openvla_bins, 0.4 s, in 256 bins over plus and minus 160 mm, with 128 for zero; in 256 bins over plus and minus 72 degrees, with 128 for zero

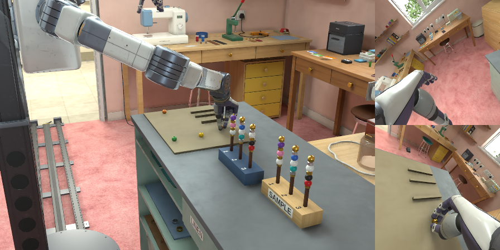R 127 1 1530, 0 93 37, 40 -34 85, 8, tips 15 33 125, 24 56 126, 6 56 125, -10 40 60, -21 39 55. L -164 -511 1834, 0 93 37, -79 22 -57, 96, tips 15 12 123, 21 -106 124, 4 -106 125, -13 -107 122, -28 -104 102. Base. Camera 591, 0 -93 -37

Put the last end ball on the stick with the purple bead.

128 118 124 128 128 128 0 128 128 128 128 128 128 128 128 128 128 129 127 128 130 125 128 128 128 128 128 128 255 128 128 128 128 128 128 128 128 128 128 128 128 128 128 128 128 128 128
